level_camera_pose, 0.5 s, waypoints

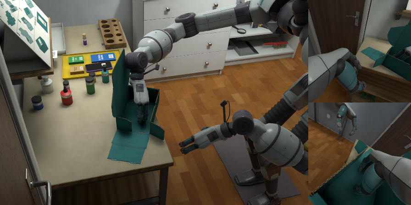R -29 1090 1176, -1 100 1, 10 1 -100, 50, tips 22 21 153, 30 91 154, 6 94 154. L 175 1070 982, -45 76 47, 72 0 69, 50, tips 21 -22 153, 29 -93 155, 6 -93 155. Base. Camera 1913, 2 66 76, 100 -2 0
R493772544499600501510501400050t500500500i500500500m500500500 L544767495455576547572500569050t500500500i500500500m500500500 B500500500

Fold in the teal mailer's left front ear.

R492770546500600500502500400052t500501500i500504501m500501500 L543768495455576547572500569050i501500500m500501500
